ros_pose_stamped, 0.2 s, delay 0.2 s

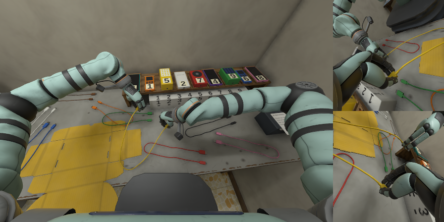R 379 1 73, 1 0 -100, 59 80 1, 8, tips 13 27 105, 20 47 106, 6 47 105. L 440 132 130, 0 0 -100, 51 86 0, 11, tips 13 -26 104, 20 -50 105, 6 -50 105. Base. Head 0 48. Camera 123 1 538, 59 0 -81, 0 -100 0
right_pose: {position: {x: 0.3790, y: 0.0008, z: 0.0728}, orientation: {x: 0.313, y: 0.950, z: 0.002, w: 0.003}}
right_gripper: {position: 0.0078}
right_thumb: {thumb_x: 0.0129, thumb_y: 0.0270, thumb_z: 0.1046}
right_index: {index_x: 0.0197, index_y: 0.0475, index_z: 0.1056}
right_middle: {middle_x: 0.0060, middle_y: 0.0474, middle_z: 0.1052}
left_pose: {position: {x: 0.4399, y: 0.1316, z: 0.1303}, orientation: {x: 0.262, y: 0.965, z: 0.001, w: 0.001}}
left_gripper: {position: 0.0114}
left_thumb: {thumb_x: 0.0131, thumb_y: -0.0261, thumb_z: 0.1042}
left_index: {index_x: 0.0200, index_y: -0.0504, index_z: 0.1052}
left_middle: {middle_x: 0.0061, middle_y: -0.0500, middle_z: 0.1051}
base: {forward: 0.0000, left: 0.0000, turn_left: 0.000}
head: {pan: -0.001, tilt: 0.839}

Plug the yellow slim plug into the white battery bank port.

right_pose: {position: {x: 0.3834, y: -0.0234, z: 0.1608}, orientation: {x: 0.226, y: 0.974, z: -0.001, w: 0.001}}
right_gripper: {position: 0.0000}
right_thumb: {thumb_x: 0.0148, thumb_y: 0.0447, thumb_z: 0.0987}
right_index: {index_x: 0.0180, index_y: 0.0387, index_z: 0.1024}
right_middle: {middle_x: 0.0050, middle_y: 0.0395, middle_z: 0.1013}
left_pose: {position: {x: 0.4322, y: 0.1335, z: 0.1998}, orientation: {x: 0.156, y: 0.988, z: -0.002, w: -0.002}}
left_gripper: {position: 0.0003}
left_thumb: {thumb_x: 0.0131, thumb_y: -0.0461, thumb_z: 0.0962}
left_index: {index_x: 0.0190, index_y: -0.0404, index_z: 0.1012}
left_middle: {middle_x: 0.0041, middle_y: -0.0393, middle_z: 0.1002}
base: {forward: 0.0002, left: 0.0001, turn_left: 0.000}
